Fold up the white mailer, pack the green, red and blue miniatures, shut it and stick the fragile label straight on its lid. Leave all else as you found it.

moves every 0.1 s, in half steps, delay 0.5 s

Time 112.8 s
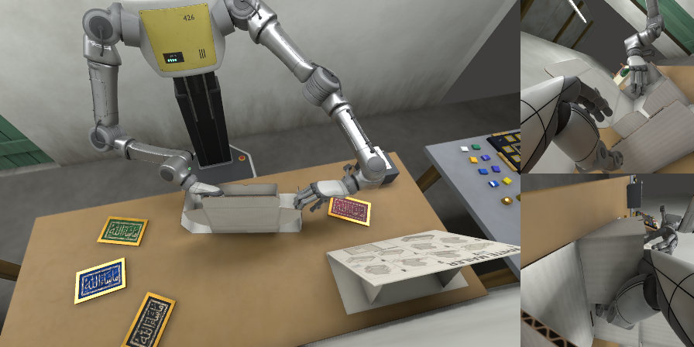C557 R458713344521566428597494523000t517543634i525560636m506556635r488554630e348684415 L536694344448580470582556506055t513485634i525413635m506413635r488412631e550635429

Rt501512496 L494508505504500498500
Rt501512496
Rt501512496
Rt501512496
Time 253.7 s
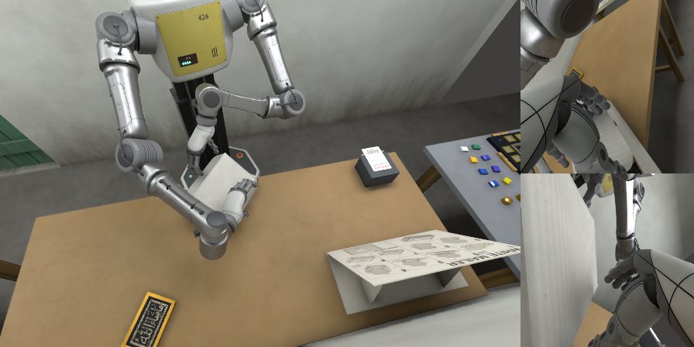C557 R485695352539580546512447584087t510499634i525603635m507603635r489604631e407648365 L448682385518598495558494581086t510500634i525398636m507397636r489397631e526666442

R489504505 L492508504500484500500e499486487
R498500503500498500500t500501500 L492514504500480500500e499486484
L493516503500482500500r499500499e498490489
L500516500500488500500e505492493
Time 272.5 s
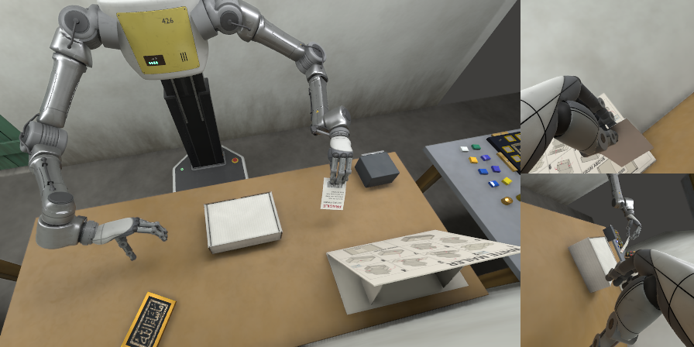C557 R411691310546584472582472551099t509493634i525608636m507608635r489609631e325651383 L560674359494568427507573568000t517456633i524443635m506443634r489444630e553653498

Lt496494498
Lt496494498
Lt496494498
R499498502m500499500r500499500 L496496502t496494498
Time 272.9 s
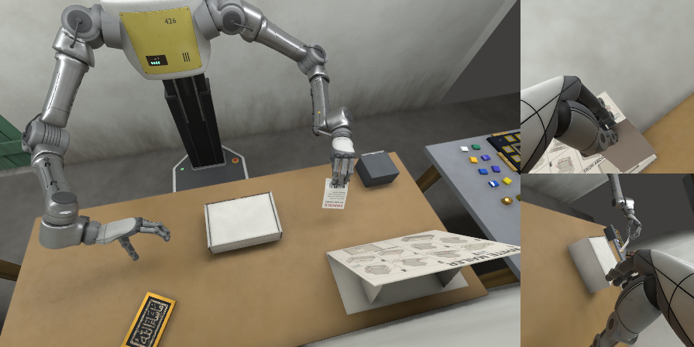C557 R412691310546584472582473551099t509493634i525608636m507608635r489609631e325651383 L561675359494568427506573568000t517456633i524443635m507444634r489444630e553653498

R516496509505506506500t500501500m499500500r500498500 L475494494500494500500t496494498
R541494519513512516500t500507501i500497500m500498500 L449494486502488501500t496494498m499504498
R554492524518514520500t500501500i500499500 L429492479503482500500t496494498
R560492523519516521500t500503500 L415488474503478500500t496494498
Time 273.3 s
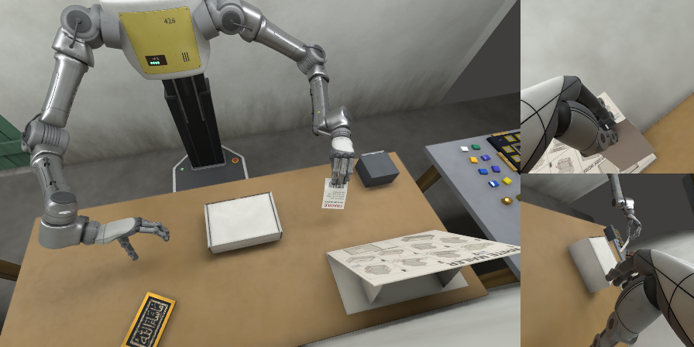C557 R412691310546584472582473551099t509493634i525608636m507608635r489609631e325651383 L561675359494568427506573568000t517456633i524443635m507444634r489444630e553653498

R560494523518516523500t500509501i500496501m500496500 L409486472503476500500t496493498
R559494524518516523500t500499499i500500499m499500500 L411486474503478500500t496493498
R559492524519514521500m500501500 L420488478500480500500t496493498
R559492524519514521500 L432490481500482500500t496493498m500504498
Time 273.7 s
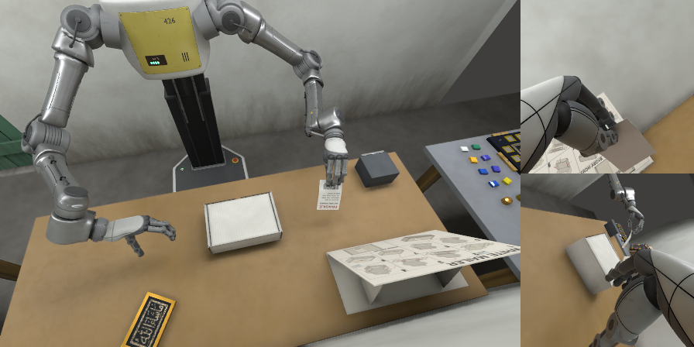C557 R418690313537589475587476544094t510497635i524606636m506607635r489608631e327650382 L554674356498569428502573569000t517457633i524443635m506444634r489444630e549658497

R560494526518516523500 L458494490t496493498
R559494524518516523500 L485498497t496493498
R558492522518516520500 L497498500500500500500t496493497i500505498
R552494520516514519500 Lt496493497m500505497
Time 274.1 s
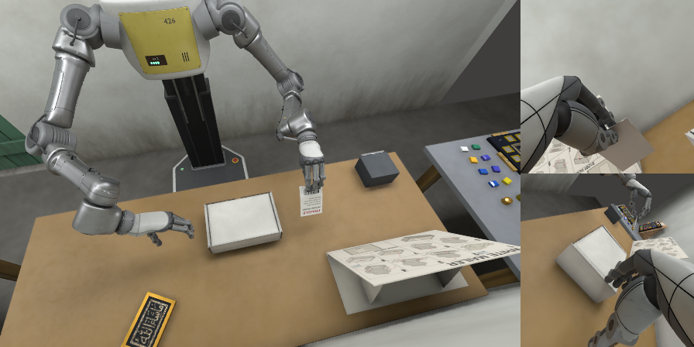C557 R431690318519597486594486530088t510500635i524605636m506605635r489607631e336646377 L536672350510570430490571570000t517456634i524443635m506444634r489444630e532678489

R531496515509508511500 Lt496493497
R508496506502502504500 Lt496493498i499504499m500505498
Lt496493498
Lt496493498
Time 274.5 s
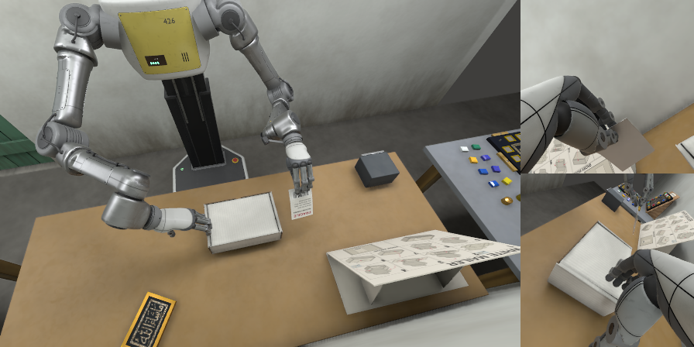C557 R443689323501600500598499518095t510496634i525607635m507607635r489607631e350641373 L529671348515571431485571569000t517456634i524443635m506444634r489444630e521685482

R498498503 Lt496492497
Lt496492497
L500498503t496492497
R495498504 L500500503t496492497i499505498
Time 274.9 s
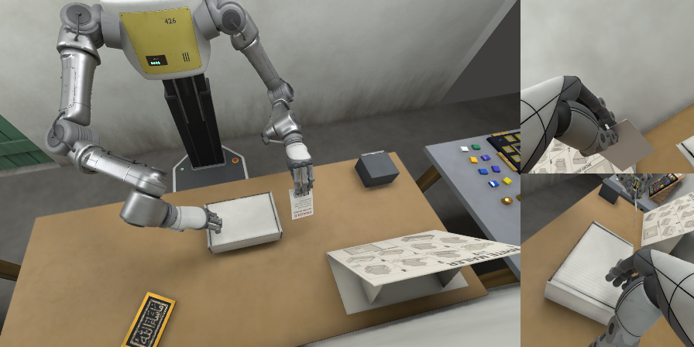C557 R449689325493600506599506513095t510496633i525607635m507607635r489607631e360638372 L529671348515571431485571569000t517457634i525443635m507444634r489444630e521686482

R495498504 Lt496492497
Lt496492497
Lt496492497
Lt496492497m499505497
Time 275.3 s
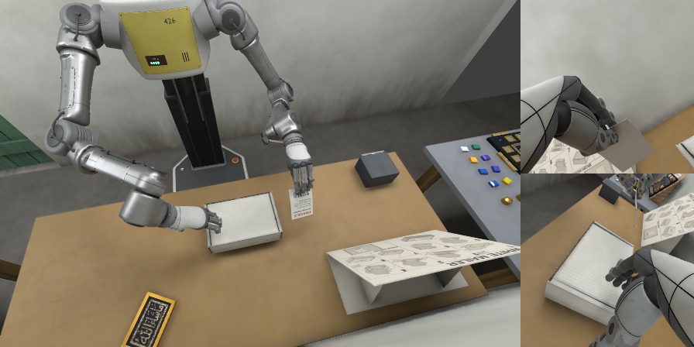C557 R449689325494600506599506513095t510496633i525607635m507607635r489607631e360638372 L529671348515571431485571569000t517457634i525443635m507444634r489444630e521685482

L488498499t496492497
L462498495t496492497
L435498488501502498500t496491498i499504499e471516475
L416500484t496491498e460518469
L405502482500504500500t496491497
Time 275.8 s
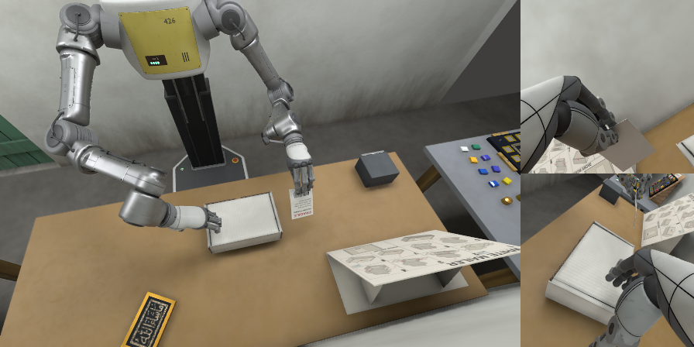C557 R448689325494600506599505513095t510496633i525607635m507607635r489607631e359638372 L529672348515571431485571569000t517457634i525444635m507444634r489444630e521685482

L403500481498504499500t496492497i499505498
L403502481500504497500t496492497
L402502482t496492497
L404502483t496492497
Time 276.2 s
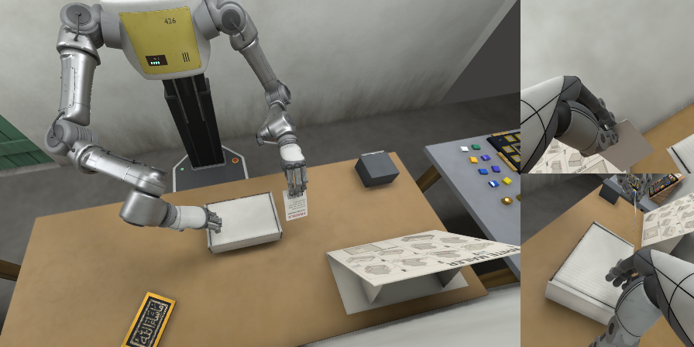C557 R449689325494600506599505513095t510496633i525607635m507607635r489607631e359638372 L522672347515571431486571569000t517457634i525444635m506445634r489444630e517688480

L407508486500502500500t496492497e441514473
L424520493t496492497e472506485
L455536505t496492497e491504506
L478544517t496492497
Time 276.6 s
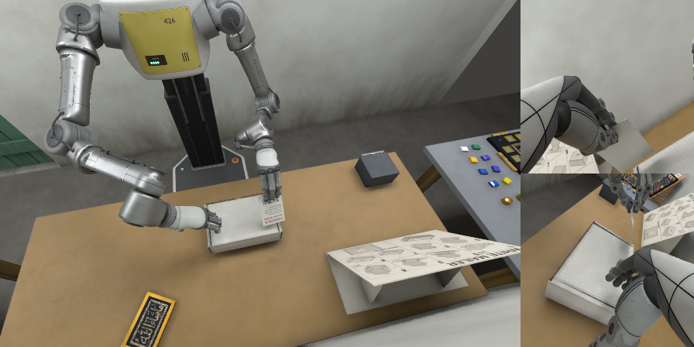C557 R448689325494600506599505513095t510496633i525607635m507607635r489607631e359638372 L502673342514571431488571570000t517457634i525444636m506445634r489444630e504693473

L489544526t496492497
L491538530t496492497e489508536
L495538528t496491497e507502532
L497534522t496491497e514500525
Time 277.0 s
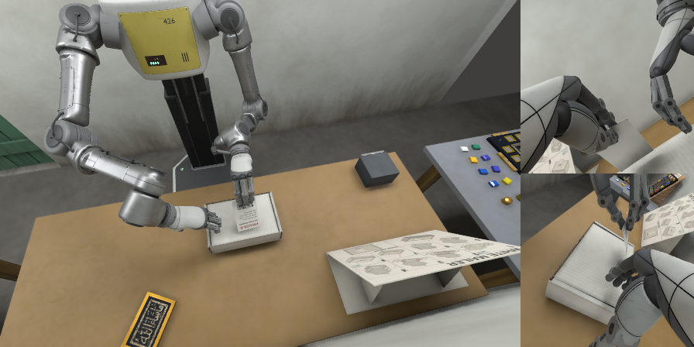C557 R448689325494600506599505513095t510496633i525607635m507607635r489607631e359638372 L482675339514571431489571570000t517457634i525444636m506445634r489444630e492696468

L497518510t496491497m500504498
Lt496492497
Lt496492497
Lt496492497
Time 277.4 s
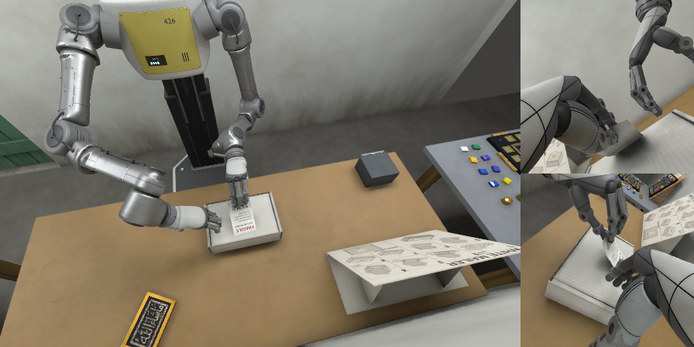C557 R448688325494600506599505513095t510496633i525607635m507607635r489607631e359638372 L479685344513571430489571570000t517457634i525444636m506445634r489444630e489698476

Lt496491497
Lt496491497
L503498502500504500500t496491497
L508498503500510500500t496491497
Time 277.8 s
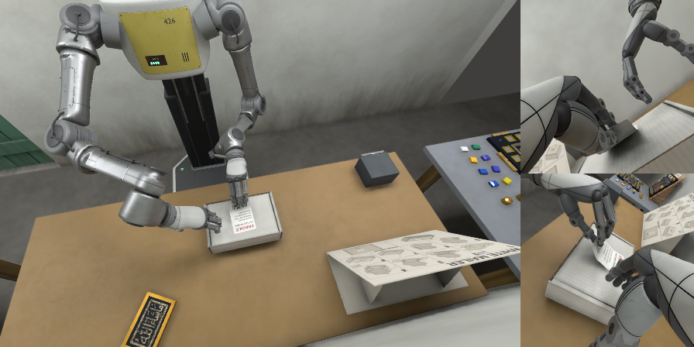C557 R448689325494600506599505513095t510496633i525607635m507607635r489607631e359638372 L478690346513571430489571570000t517457634i525444636m506445634r489444630e490698480

L507506505500508500500t496492497
L502514504500504500500t496492497
L498510503t496491497
L499502502t496491497
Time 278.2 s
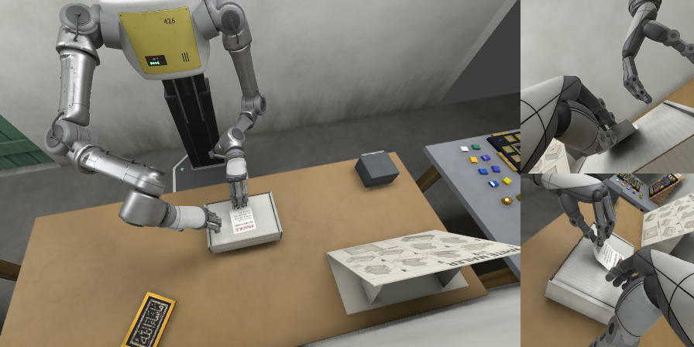C557 R448689325494600506599505513095t510496633i525607635m507607635r489607631e359638372 L478689346513571431489571570000t517457634i525444635m506445634r489444630e490698480

Lt496491497
L499498502t496492497
Lt496492497
Lt496492497
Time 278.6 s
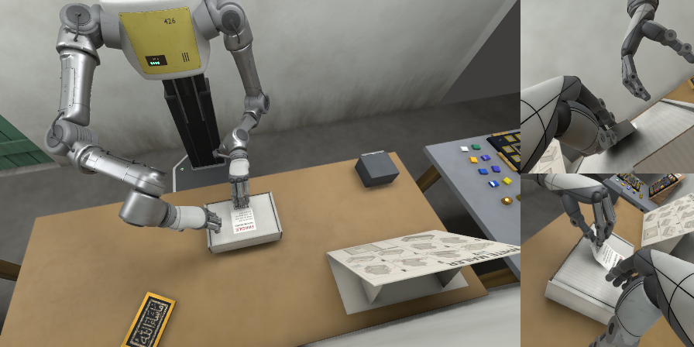C557 R449689325494600506599505513095t510496633i525607635m507607635r489607631e359638372 L480691347510571430493571570000t517457634i525444635m506445634r489444630e494697481

R510498507 L499502502t496491497
R537502514e534492500 L498508503t496491497
R561506521 L499514504t496491497
R573510525 L499516504t496492497
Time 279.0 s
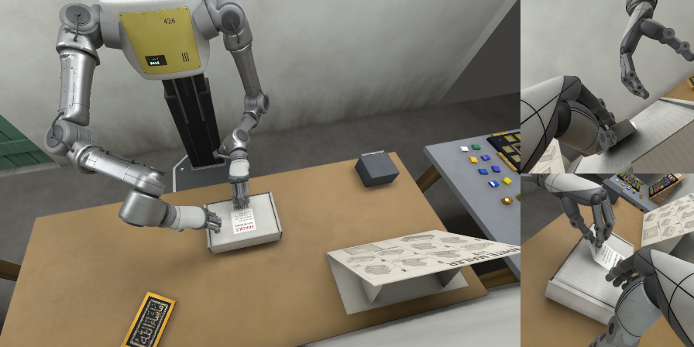C557 R448689325494600506599505513095t510496633i525607635m507607635r489607631e359638372 L479692347510571430493571571000t517457634i525444635m506445634r489444630e494697481

R569516524 L499514504t496492497
R548524519 Lt496492497
R525528513 L498502503t496491497
R505526506 Lt496491497
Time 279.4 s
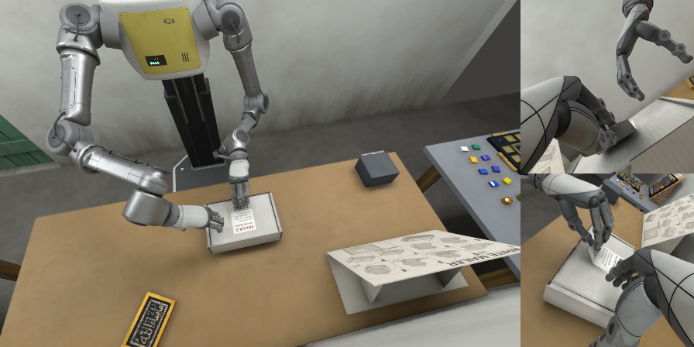C557 R452689326494600506599505513095t510496633i525607635m507607635r489607631e362638372 L479693347510571430493571571000t517457634i525444635m506445634r489444630e493697482

R496518502 Lt498495499i499503499m500503499
R494512501 Lt500499500i500501500m500501500
R494510501502500501500 Lt500500499i500499500m500499500
Rm499500501 L498498499t500500499r500499500
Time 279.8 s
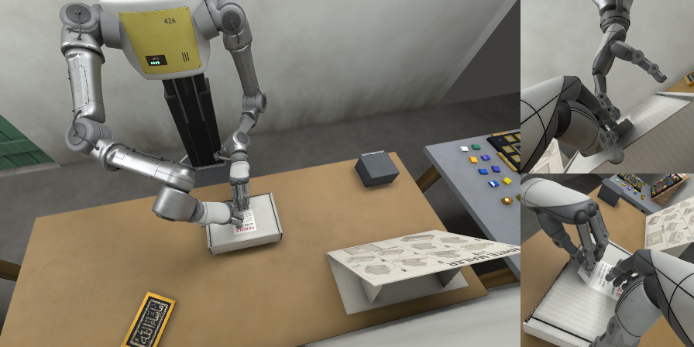C557 R466693331493600506599506513095t510496633i525607635m507607635r489607631e375638374 L480696347510571430493571570000t517457634i525444635m506445634r489444630e491698483

Lt500501500i500498500m500498500r500498500
Lt500501500i500498500m500498500r500497500
Lt499504500i500496500m500496500r500495500
Rm498501502 Lt499507500i500492500m500493500r500493501
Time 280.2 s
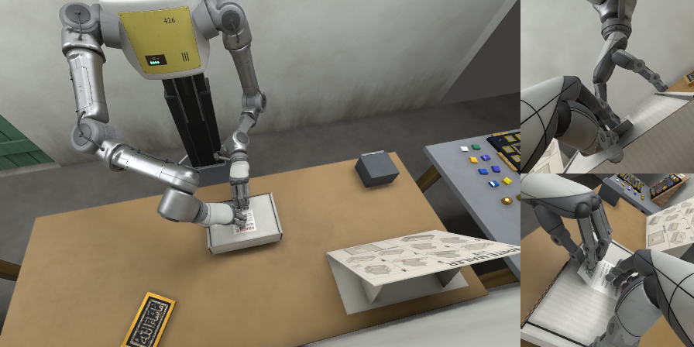C557 R467696331495600506599504513095t510496633i525607635m507607634r489607631e376640375 L479696348510571430493571570000t517458634i525444636m506445634r489444630e491698483

Lt499508500i500493500m500493501r500494501
Lt499509501r500496501
Lt498509501r500498500
Lt498509501m500499500
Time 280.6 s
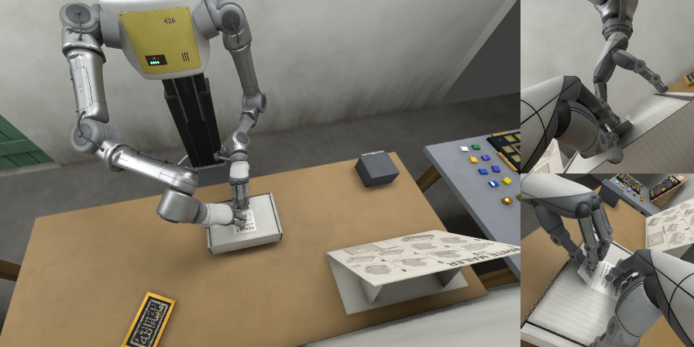C557 R467696331496600506599503513095t510496633i525607635m507606634r489607631e376640375 L479696348510571430493571570001t517459634i525442636m506443634r489442630e491698483

R496510502 Lr500499500
Lt498509502
Rm497501501 Lt498510502
hold
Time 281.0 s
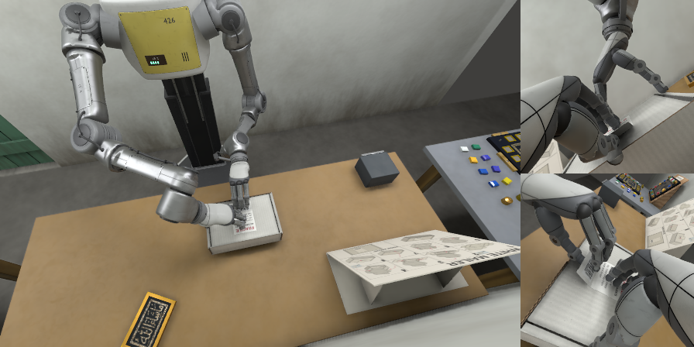C557 R467696331496600506599503513095t510496633i525607635m507607635r489607631e376640375 L479696347510571430493571570011t516463633i525434635m506436635r489435631e491698483

R496510502 Lt498510502
Rm497501501 L500500503
Rm498501502 L500492503
L498488506t498510502
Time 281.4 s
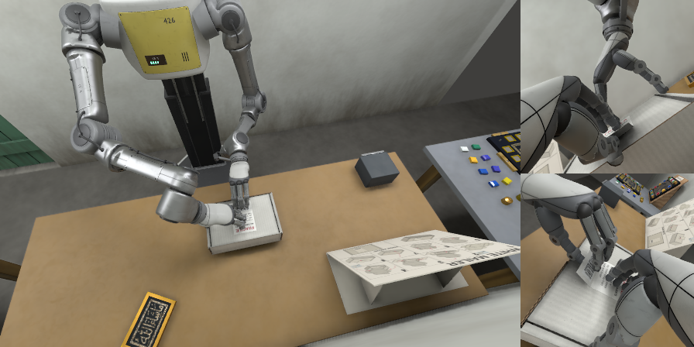C557 R467696331497600506599503513095t510496633i525607635m507607635r489607631e376640375 L479695347510571430493571570014t516464633i525434636m506435635r489434631e491698483

L498488513
L497492522t499505501
Rm497499501 L495496528t500502501
Rm497499501 L494498523t501496500
L496500512t501492499
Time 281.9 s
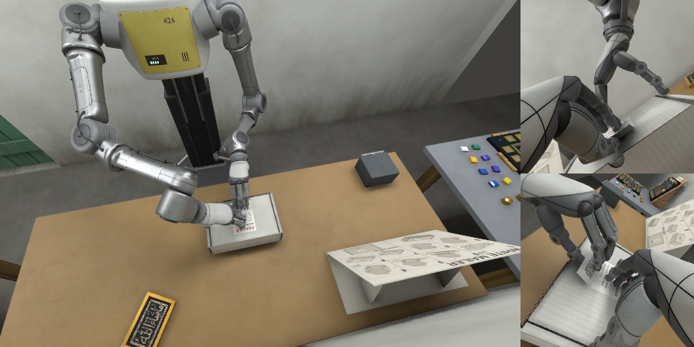C557 R467696331497600506599502514095t510496633i525607635m506607635r489607631e376640375 L479695347509571430493571570017t516467634i525434636m506435635r489434631e492698482

Lt502492499
Rm498498501 Lt501494499
hold
hold
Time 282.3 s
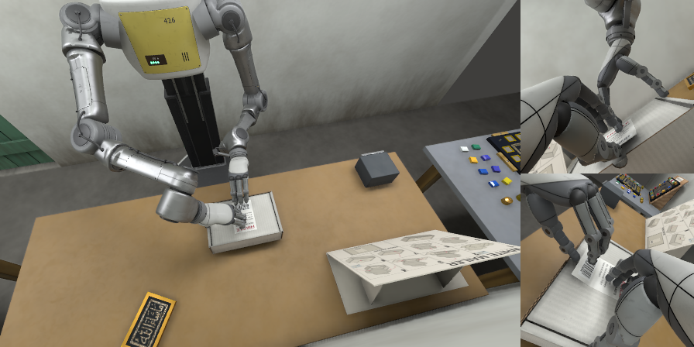C557 R467696331497600506599502514095t510496633i525607635m506608636r489607631e375640375 L479693351510571430493571570024t514475636i525434636m506435635r489434631e492698486

Rm498497501
L498500499
hold
Rm498497501
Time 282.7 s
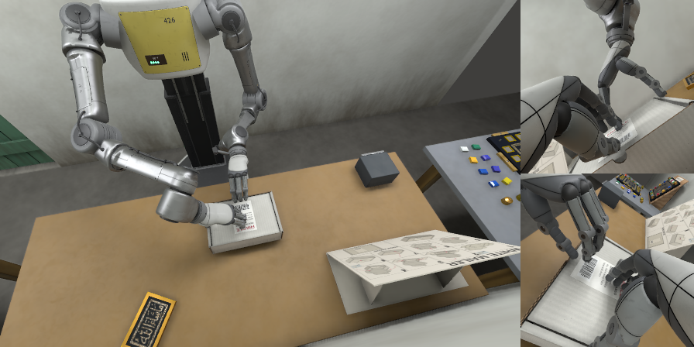C557 R467696331497600506599502514095t510496633i525607635m506608636r489607631e376640375 L478693353510571430493571570016t516466635i525434636m506435635r489434631e492698487

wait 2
R497488510m498496501 L503480524e521496512
R498468523 L512460545e538490527
R494468547m500499500 L542448545e563480525
R485486563m502502499 L572446537t500501500i500499500m500498501r500498500e585470519
R486510554 L586446527t499504500i500495500m500494501r500495500e596462514
R490524535 L591448520t499508499i500492500m500491500r500491500e593456514
